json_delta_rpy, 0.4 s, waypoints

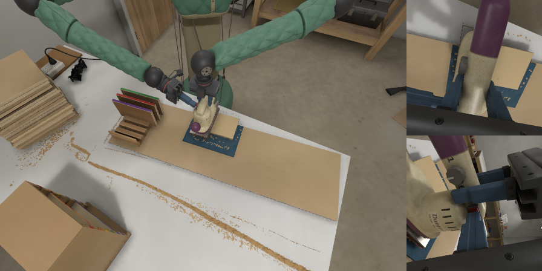R 754 -95 972, 61 76 -22, 14 17 98, 0. L 738 -44 960, 1 1 -100, 42 91 1, 34. Base. Camera 1306 -75 1669, -49 1 -87, 8 100 -3

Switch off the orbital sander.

{"right": {"position": {"x": -10.1, "y": -15.0, "z": -0.3}, "rotation": {"roll": -0.1, "pitch": 0.1, "yaw": 0.5}}, "left": {"position": {"x": -1.7, "y": -1.4, "z": -6.3}, "rotation": {"roll": -0.3, "pitch": 0.6, "yaw": -0.3}, "grip": 0.22}, "base": {"forward": 0.1, "left": 0.2, "turn_left": 0.1}}
